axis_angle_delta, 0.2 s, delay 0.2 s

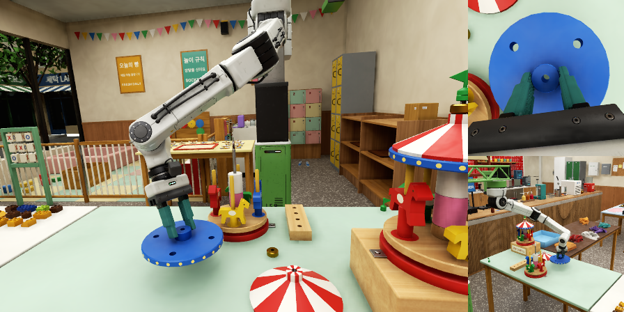R 814 -228 104, 25 32 -91, 80 -61 0, 39. Base. Camera 1335 -18 382, -97 -14 -20, -13 99 -5

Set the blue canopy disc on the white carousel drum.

position: -2.4 1.0 11.7; rotation: 0.62 0.40 0.68 0.2; gripper: 0.0
base: 0.0 0.0 0.0
